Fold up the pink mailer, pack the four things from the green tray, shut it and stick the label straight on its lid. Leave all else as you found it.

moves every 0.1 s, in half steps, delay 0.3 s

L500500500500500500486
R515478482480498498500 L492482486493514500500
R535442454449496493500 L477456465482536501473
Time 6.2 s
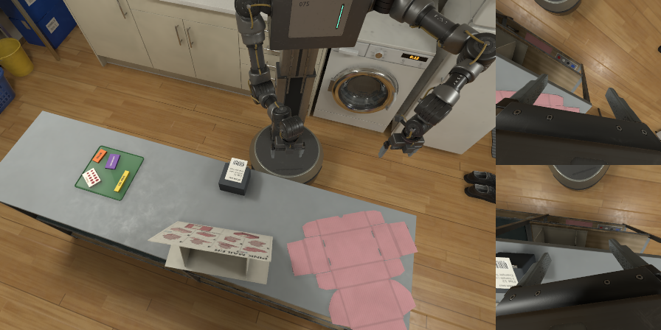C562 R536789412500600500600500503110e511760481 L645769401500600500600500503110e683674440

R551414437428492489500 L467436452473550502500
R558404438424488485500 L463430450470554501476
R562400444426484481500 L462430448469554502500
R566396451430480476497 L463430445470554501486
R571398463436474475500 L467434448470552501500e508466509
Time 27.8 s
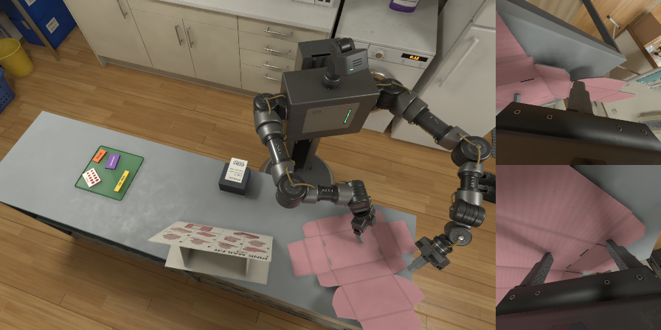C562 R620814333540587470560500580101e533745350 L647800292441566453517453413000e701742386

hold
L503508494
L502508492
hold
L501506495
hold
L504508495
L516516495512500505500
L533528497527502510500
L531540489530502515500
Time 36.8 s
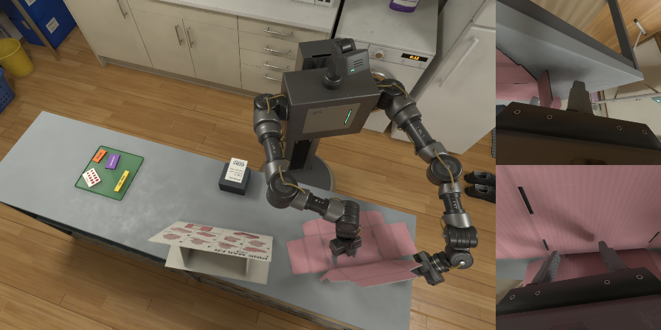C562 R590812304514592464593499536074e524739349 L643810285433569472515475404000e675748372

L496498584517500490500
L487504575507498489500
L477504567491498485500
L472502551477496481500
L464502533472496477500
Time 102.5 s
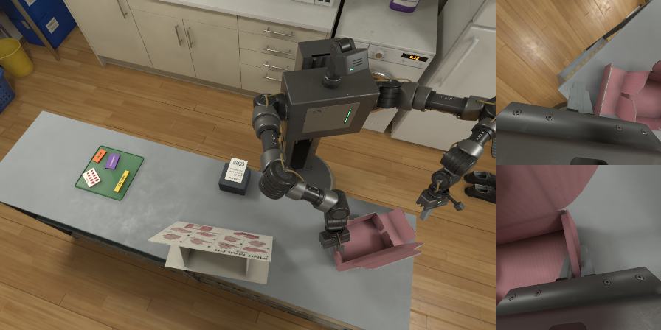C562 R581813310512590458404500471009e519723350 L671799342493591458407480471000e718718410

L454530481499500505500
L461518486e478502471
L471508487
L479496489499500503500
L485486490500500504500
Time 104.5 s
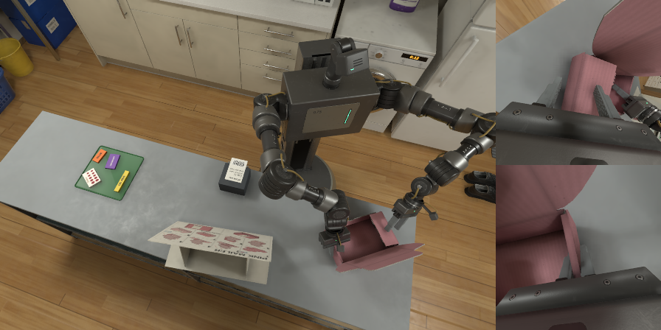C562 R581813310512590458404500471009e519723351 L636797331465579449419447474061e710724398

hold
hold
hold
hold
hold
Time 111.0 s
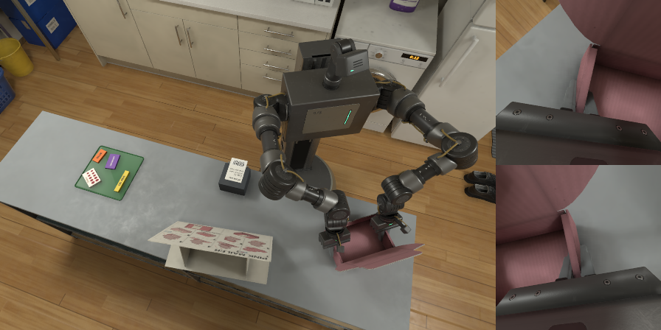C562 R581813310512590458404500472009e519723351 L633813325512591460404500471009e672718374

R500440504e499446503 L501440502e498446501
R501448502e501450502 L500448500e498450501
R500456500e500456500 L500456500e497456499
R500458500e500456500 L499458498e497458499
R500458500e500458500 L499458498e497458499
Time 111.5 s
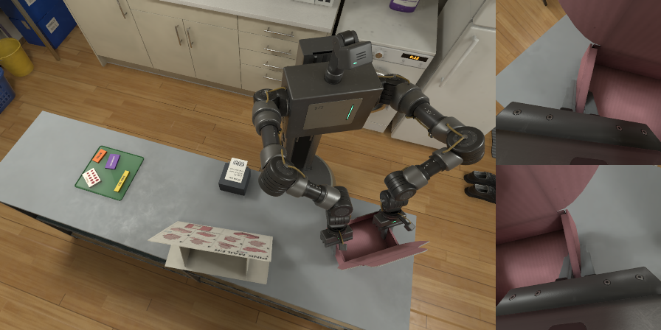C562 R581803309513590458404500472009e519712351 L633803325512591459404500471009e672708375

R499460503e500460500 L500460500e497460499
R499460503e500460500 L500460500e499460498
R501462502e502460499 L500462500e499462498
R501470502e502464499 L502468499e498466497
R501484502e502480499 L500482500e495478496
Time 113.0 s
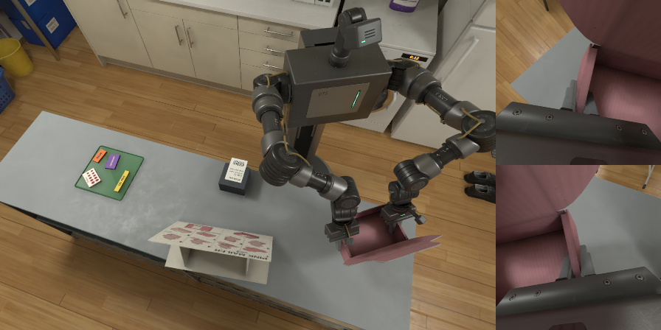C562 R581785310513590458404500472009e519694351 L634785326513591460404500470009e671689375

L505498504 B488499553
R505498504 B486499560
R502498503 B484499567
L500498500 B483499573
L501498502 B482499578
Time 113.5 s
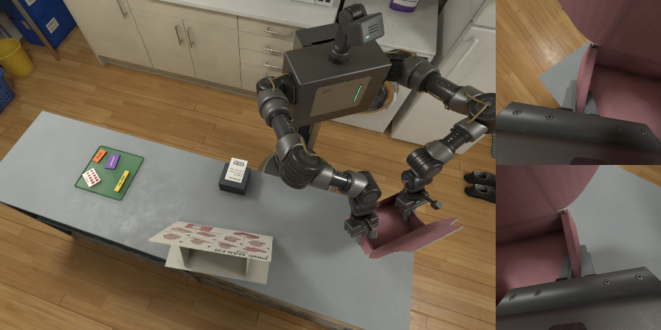C562 R604785317519590460409500458009e534694349 L654786340518591462410500457009e682689392

R502498503 B481499581
B480498583
L498498501499498498500 B481498584
B481498582
B482499578
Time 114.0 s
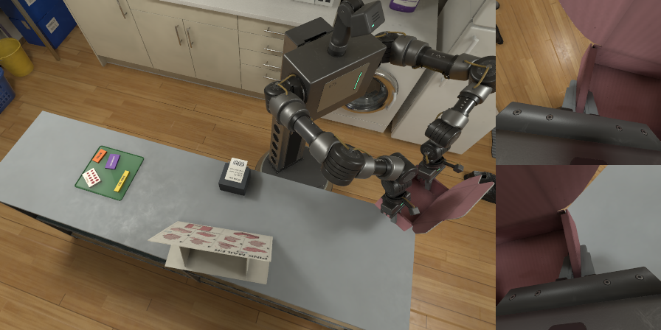C562 R642785339529590467424500435009e565694351 L683785376528591468425500434009e697689431

B482499573
B484499569
B485499563
L499500498 B487499555
R499498498 B489499545
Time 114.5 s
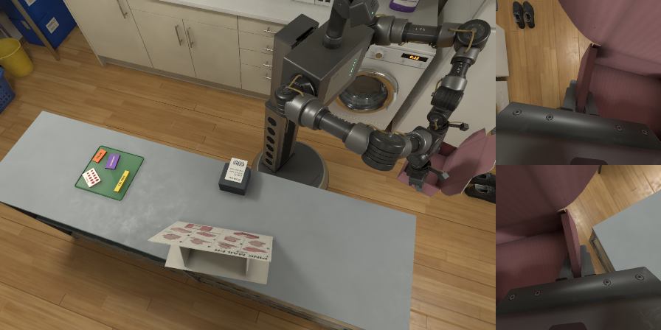C562 R673785373537590476446500416009e597694362 L703785419536590477447500415009e699689477

L498500497 B492499534
R498500497 B495500524
L500500496 B497500513
R500500496 L499502494 B497500504
R498500497 B493500498
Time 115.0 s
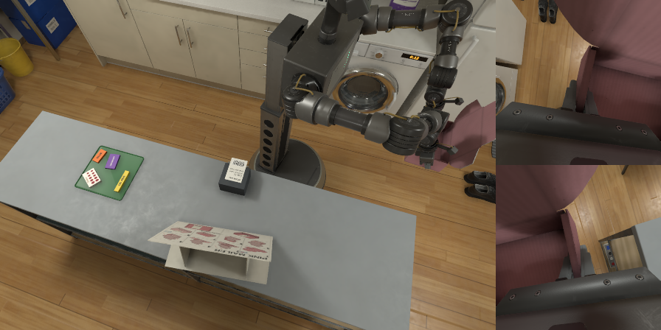C562 R687785397540590483461500408009e615694375 L708785448540590484462500407009e694689507

B485500494
L497496502 B476500491
B467500487
B459500485
B452500482
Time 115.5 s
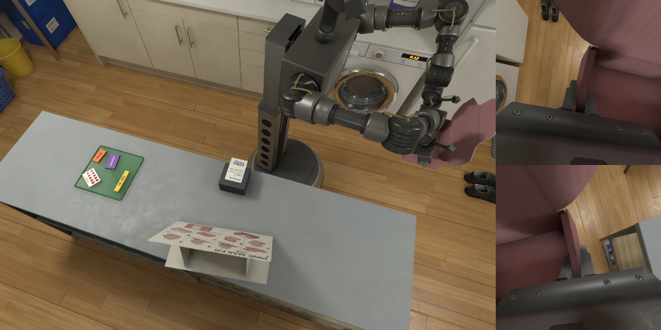C562 R684786399540590483462500408009e614694377 L705786450540590484463500407009e691689510

B445501480
L497498499 B440501478
L497498499 B435501477
R497496502 B431501476
B429502475
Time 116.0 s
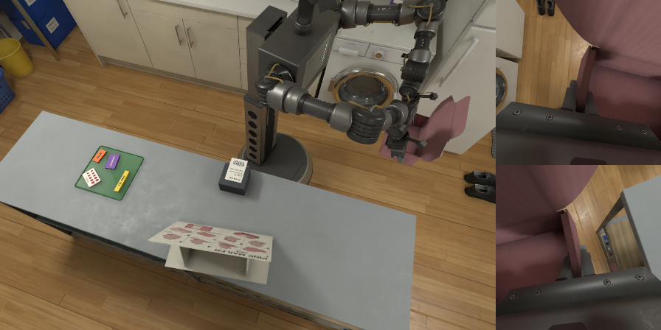C562 R657785405539590481456500410009e588694386 L681786454539590482457500410009e672689515

B428502475
B427502475
B429501476
B430501477
B432501477
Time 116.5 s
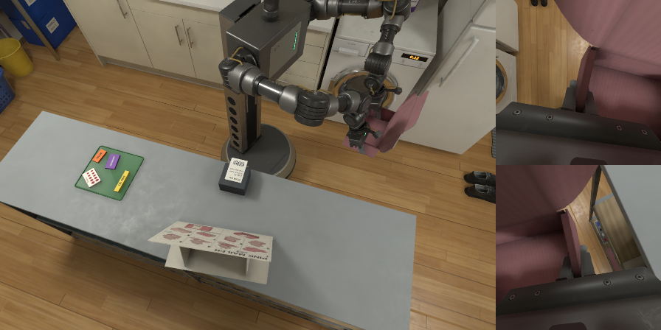C562 R617785416537590477448500414009e548694403 L645785464537590478449500414009e643689524

B437501477
B443501479
B448501482
R504502500 L504504500 B455501484
B464501488
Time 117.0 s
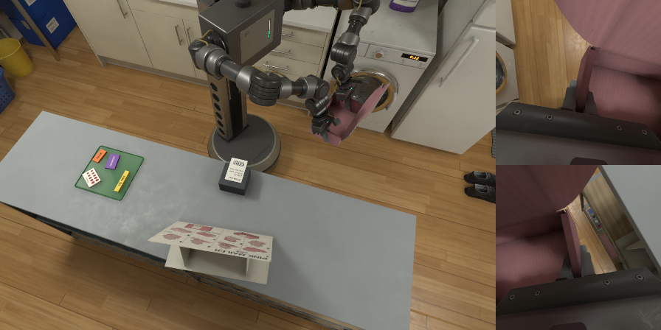C562 R581785432536590474441500419009e510694425 L613785476535590475442500418009e616689537

B471501491
B479500494
B488500497
B497500498
B503500493
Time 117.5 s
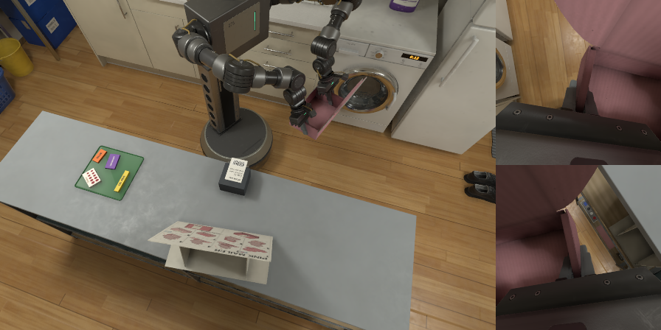C562 R560785441534590472437500422009e488694439 L595785484534590473438500421009e599689545

B506500485
B508500475
R496498498 L496498498 B511500466
L495498496 B514500458
B516500451
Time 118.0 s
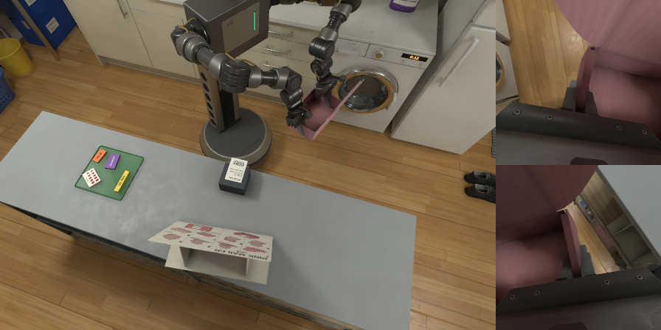C562 R557785438533590471435500424009e483694440 L593786480533590472436500423009e597689543

R499500498502502499500 L501502497500500500500 B519499443
B521499437
L497500499 B523499430
L496500498502500499500 B524499427
B525498421
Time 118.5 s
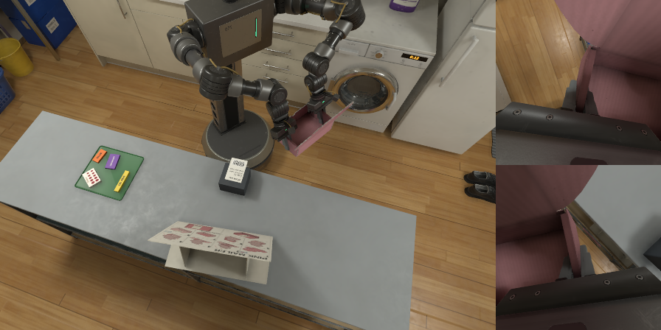C562 R537785418527590466422500437009e467694433 L579785452527590467423499436009e596689517

R498498501 B527498417
B527498417
B528498416
B528498414
B528498416
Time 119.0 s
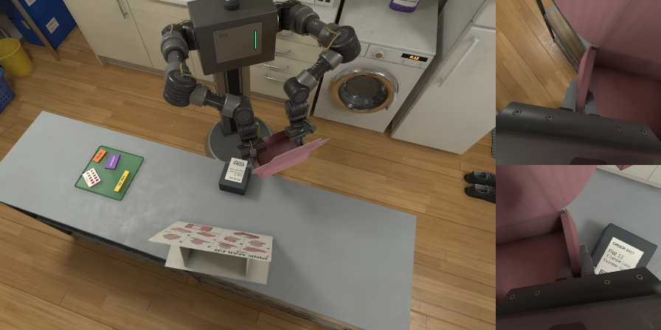C562 R499785393517590460408500461009e436694427 L549785414517590461408500460009e583689472

B527498417
B527498419
B525498424
B524498428
B522498433
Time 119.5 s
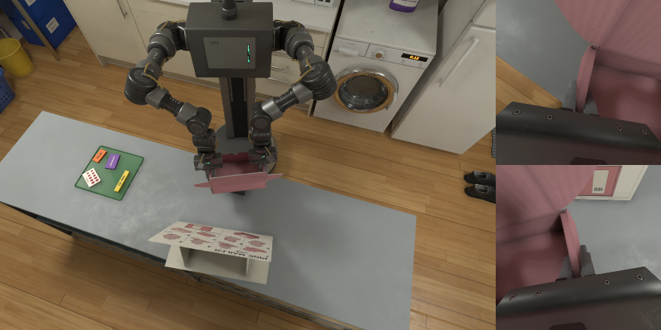C562 R451785378504590457400500491009e402694430 L506785383504590457401500490009e556689428

B520498440
B517499447
R503498501 L503500501 B515499455
B513499462
B510499469
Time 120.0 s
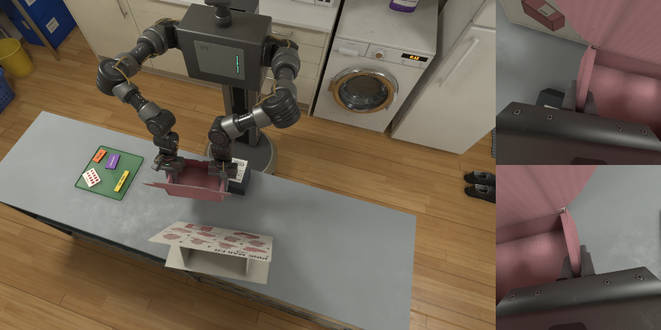C562 R410785378493590457401500516009e375694441 L465785369494590458401500515009e523689400

R503498501 L503500501500498500500 B507499480
B504499488
R504496500499500498500 L505498501
hold
hold
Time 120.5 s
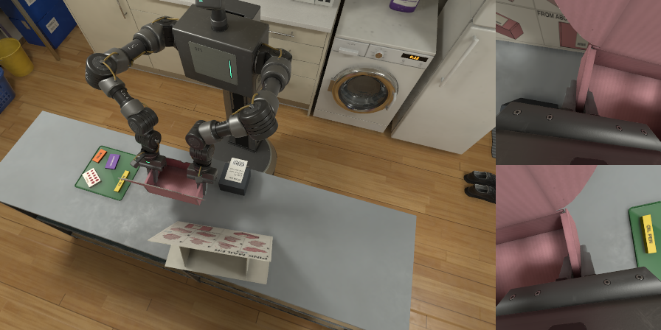C562 R392785381488590458404500527009e363694448 L445785366489590459403500526009e505689389

hold
hold
R477508532499504498500 L477510528500502500500 B500500500
R459518564499506498500 L455520554500504500500
R450530576499506498500 L445532565499506498500
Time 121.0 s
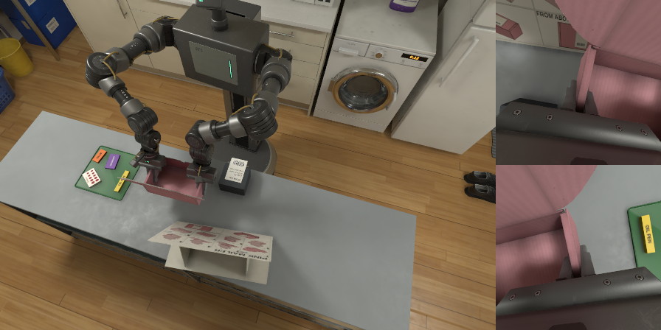C562 R392785381488590458404500527009e362694449 L446785366489590459403500526009e504689388

R453540570499506498500 L450540560499506498500
R469556546501504497500 L467558538
R487568522 L487572517
R499570505e498548492 L498574504e477552500
R500566504499502498500 L499568503500500500500e478548502
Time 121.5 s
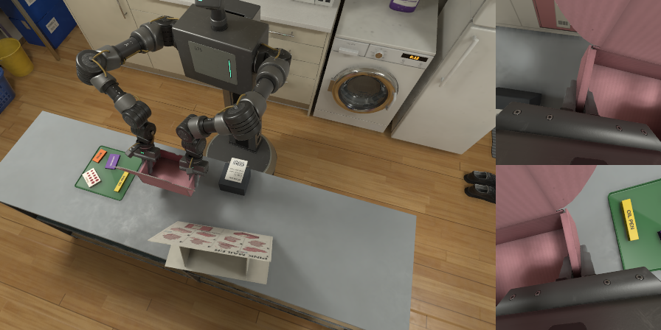C562 R382792396487590458405501531009e351697455 L434793379487590459405500530009e492694390

R497552506 L496554505
R497538506 L497538506
R499528503 L499530503
R503522501 L502526499
R503514498 L503516498
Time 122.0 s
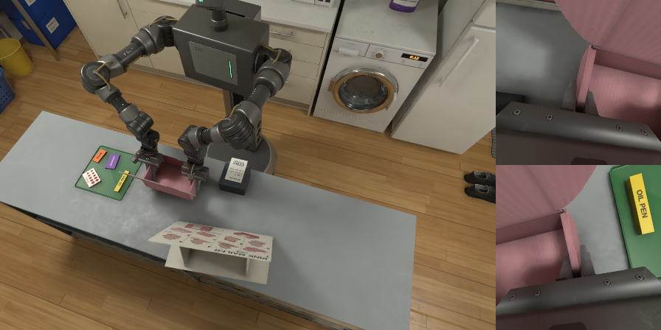C562 R381809398486590459405500532009e349709455 L433809381487590459405500531009e486706390

hold
hold
L500500500500500500500
hold
hold
hold
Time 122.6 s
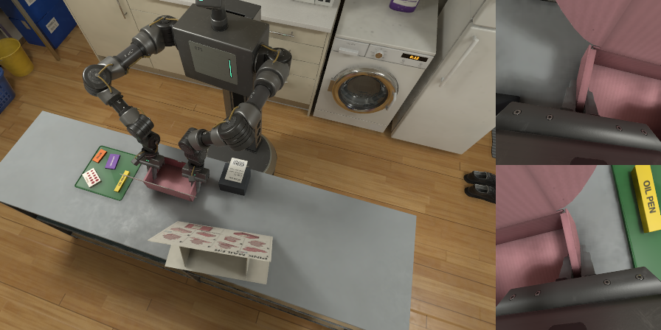C562 R381813399487590459405501532009e349713455 L433813381487591460405500531009e485710390

R502502499498500501521 L499500498500500500521
hold
hold
hold
R500502500 L500500500
R500482500 L500482500
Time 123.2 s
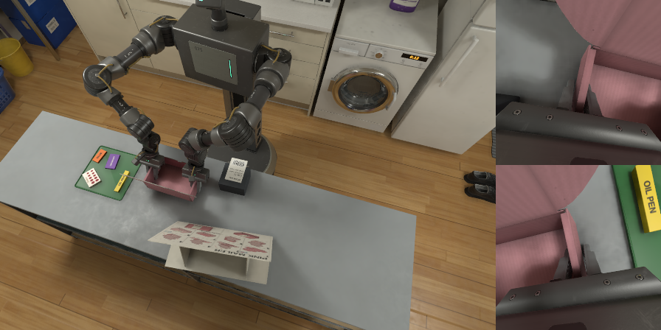C562 R381813399487590459405501532029e349712454 L433813381487591460405500531024e486710390

R500456500 L502458499497500499500
R499426498 L502426499
R498406501498500501504 L504406502500500500503
R476404503501490502500 L511398498503508501500
R445418502504478502512e455438554 L524408493505520501509e571424490
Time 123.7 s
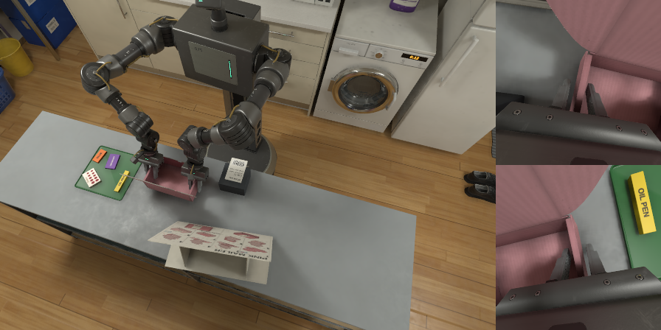C562 R381807398487590459405501532030e349710455 L433807381487590459405500531030e486707390

R409450500505466501500e433462575 L540432485508536505500e607446481
R384480501507456500508e424490584 L551458484510546506505
R369500503507450500500e431506580 L559472481513552506500
R368502501507450500508e448510566 L559476481513552506506
R369500503507448500500e460524550 L563474484511554507500
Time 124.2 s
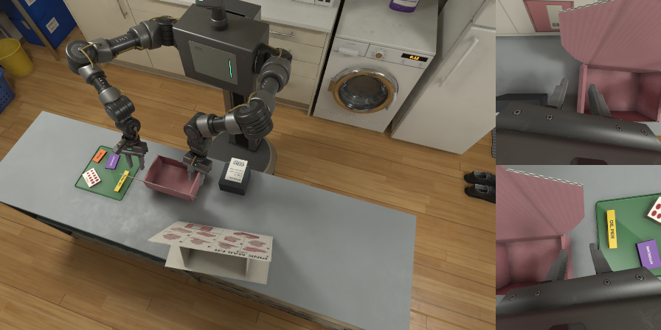C562 R367788399493591459401499514049e340695466 L440785379478591466412497548044e501689389

R370498505506448503508e473528530 L561476485511552507500
R369506506506450503500e490528506 L542482489509536507500
R373514505505452501505e507534480 L518492494
R390532502505458501500e523548456
R406548502505464501500e534560440
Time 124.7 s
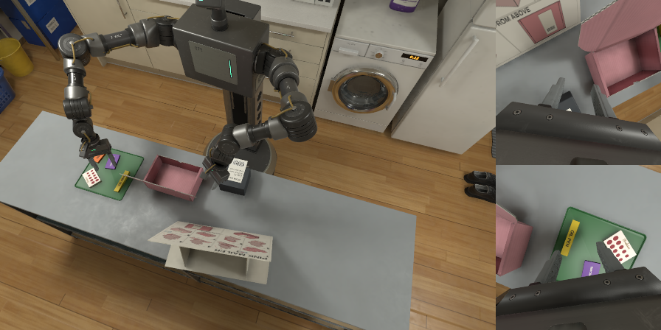C562 R333788400510594466405499468066e327699481 L455778375462592489443486581050e535689386

R438550502504476502500e534556447
R468538500501486502500e525548464
R488520500e512528481
Re506512494
hold
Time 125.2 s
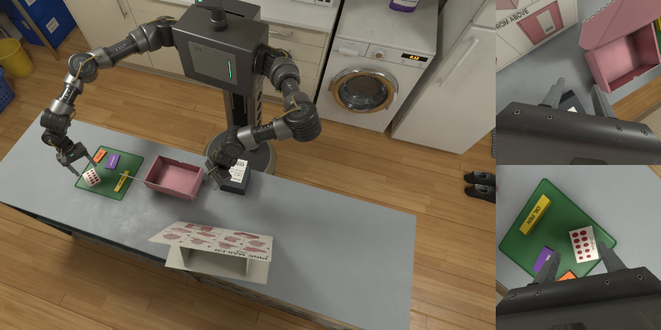C562 R310797400519595475419501441071e332711471 L455778375461592492445485582050e539690387

hold
hold
R500500500
L503500501
L505498504
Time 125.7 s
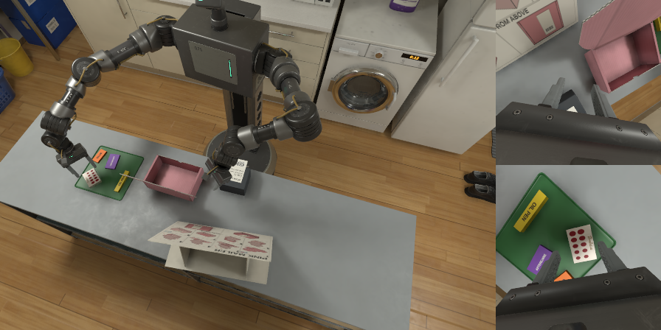C562 R309799400519595475420500440071e334715469 L456778375461592491445485582050e539689386

hold
hold
hold
R498528497
R496554493500498500500
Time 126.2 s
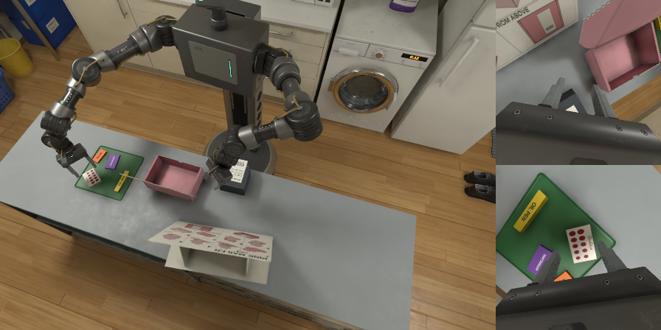C562 R309799400519595475420500440071e334715469 L456778375461592491445485582050e540689387

R498560492 L500500500
R497546495
R499536498
R501528502
R500516500
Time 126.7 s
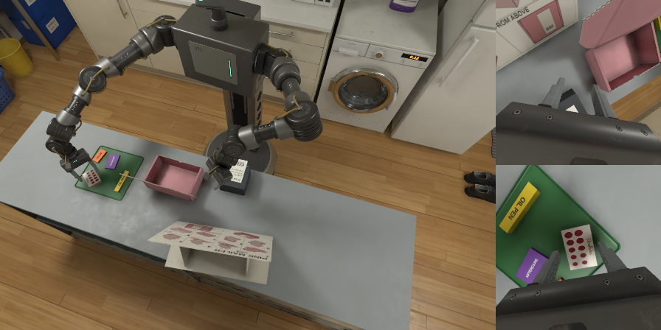C562 R308809399519595476421501439071e337722465 L456778375461592491445485582050e540689387

hold
hold
R500498500500500500494
hold
hold
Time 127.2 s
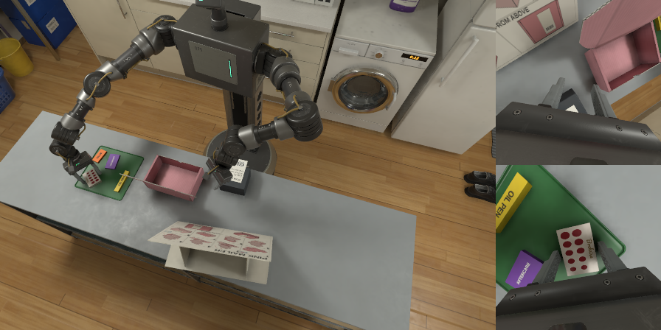C562 R308814399519595476421500439071e340728464 L456778375461592491445485582050e540689387

R500500500500500500494
R500500500500500500494
R500500500500500500494
R500500500500500500494
hold
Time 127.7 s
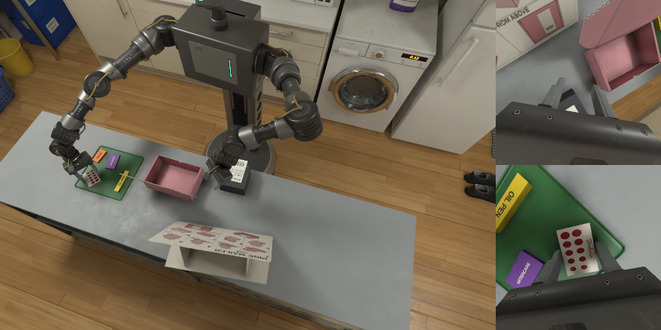C562 R308814399519595476421500439059e340728464 L456778375461592491445485582050e540689387

hold
R501500502500500500494
hold
hold
hold
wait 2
